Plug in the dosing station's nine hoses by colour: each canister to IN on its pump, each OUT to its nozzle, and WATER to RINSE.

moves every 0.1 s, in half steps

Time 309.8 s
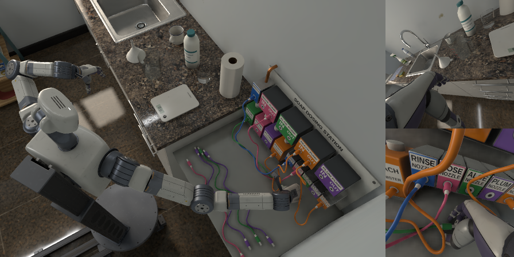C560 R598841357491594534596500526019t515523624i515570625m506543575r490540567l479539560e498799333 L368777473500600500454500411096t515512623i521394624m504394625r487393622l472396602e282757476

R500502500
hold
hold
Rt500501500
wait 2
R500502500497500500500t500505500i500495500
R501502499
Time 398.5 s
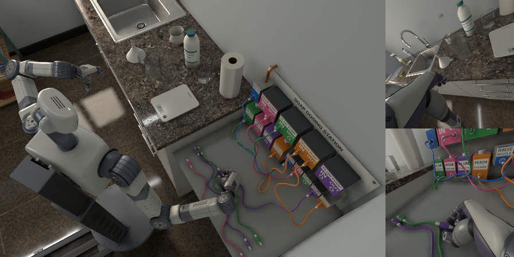C560 R523842377458570557580500560011t516528624i515564625m507544574r490541566l479538559e450839325 L367777473500600500454500411096t515512623i521394624m504394625r487393622l472396602e282757476

Rt499504500i500496500
Rt499504500i500496500
Rt499504500i500495500l500500501
Rt499504500i500496500
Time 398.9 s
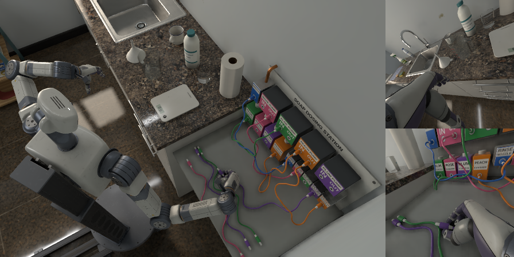C560 R523841377458570558580499560005t516531625i515560626m507544574r490541566l479539559e450839325 L367777473500600500454500411096t515512623i521394624m504394625r487393622l472396602e282757476

Rt499505500i500501500
Rt500505499i501495499
R500506503t500509497i502490497m500500498r500500498l500501498
R500500503t500512496i502486496m500500497r500500497l500500497
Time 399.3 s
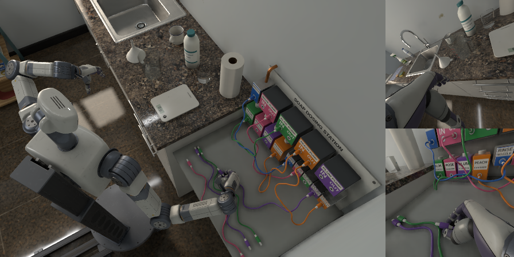C560 R524841377458570558580499560003t516533625i516559626m507544573r490541565l479539558e450839325 L367777473500600500454500411096t515512623i521394624m504394625r487393622l472396602e282757476

R499492501i502486496m500500497e505500507
R493486505m500500497r500500497l501500497
R489484509t500511497i502489496m500500497r500500497
R485490511t500507498i501493497m500500497l501501498
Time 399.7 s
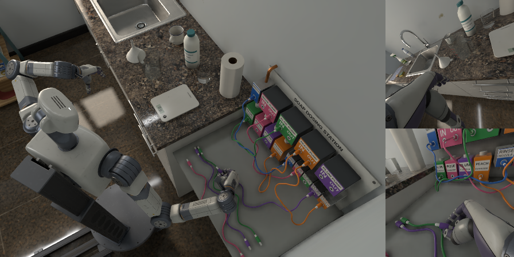C560 R522839378457569558580500560003t516533625i516558626m507544569r490540561l480539555e450839326 L368777473500600500454500411096t515512623i521394624m504394625r487393622l472396602e282757476

R484496512t500506498i501494498m500500497r500500497l500501498
R482500514m500500497r500501498
R484500512l499501499
R489506509
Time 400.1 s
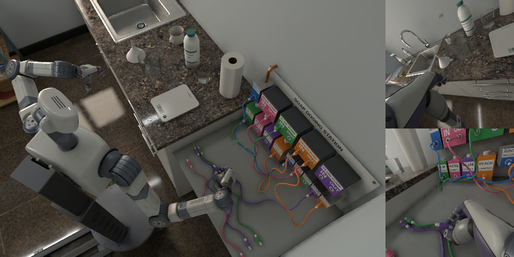C560 R519839381457569558580500560004t515532624i516559626m507544566r491541559l479540553e448840327 L368777473500600500454500411096t515512623i521394624m504394625r487393622l472396602e282757476

R492510506
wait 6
Ri501493498m500500501l501500501
hold
hold
R500502500i501494498r499500501
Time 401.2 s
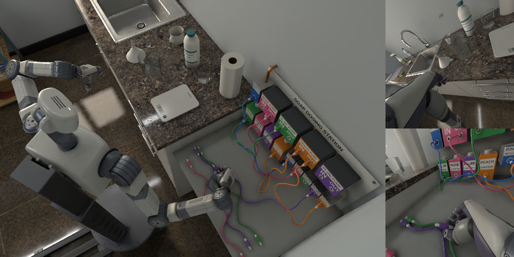C560 R518840381457569558580500560004t515533624i516559626m507544567r491541559l479541554e447841327 L368777473500600500454500411096t515512623i521394624m504394625r487393622l472396602e282757476

R500504500m500500501
Rt501505499
R500504500t500505499
R500506500
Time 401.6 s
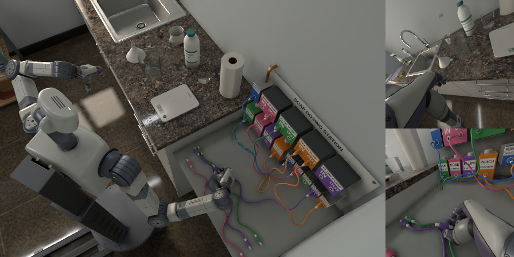C560 R518840381457569558580500560004t516533624i516559626m507544568r490541560l479541554e446841327 L368777473500600500454500411096t515512623i521394624m504394625r487393622l472396602e282757476

hold
hold
hold
Rl500499501
